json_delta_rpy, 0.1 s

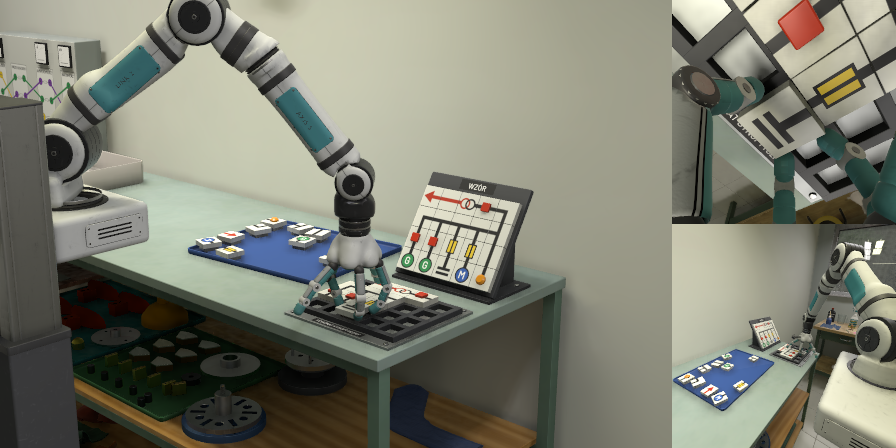R 425 -394 899, 2 3 -100, 2 -100 -3, 56, tips 0 -37 147, 111 -36 129, 21 29 145, -21 29 146, -112 -37 129. Base. Camera -882 -1652 1574, 68 68 -27, 70 -71 -1

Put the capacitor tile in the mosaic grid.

{"arm": {"grip": 0.41, "index": {"index_x": -0.2, "index_y": 0.6, "index_z": 1.1}, "little": {"little_x": -1.3, "little_y": 0.2, "little_z": 0.2}}}
